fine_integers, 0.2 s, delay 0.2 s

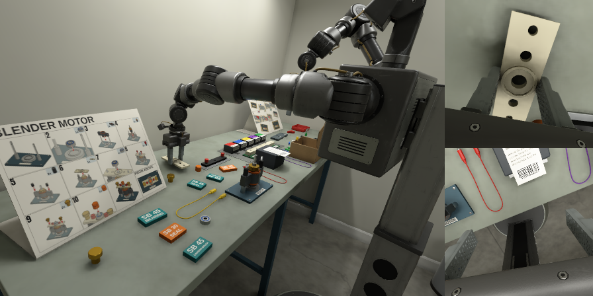R 377 -94 289, 0 0 -100, 0 -100 0, 110. L 673 315 31, 0 0 -100, 10 -99 0, 46. Base. Camera -152 878 447, 66 -68 -32, -68 -72 11
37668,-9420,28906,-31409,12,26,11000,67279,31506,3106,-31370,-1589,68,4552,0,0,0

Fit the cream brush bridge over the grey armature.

37583,-9361,28943,-31412,13,9,11000,59283,28208,6843,-31127,4140,31,3562,0,0,-5
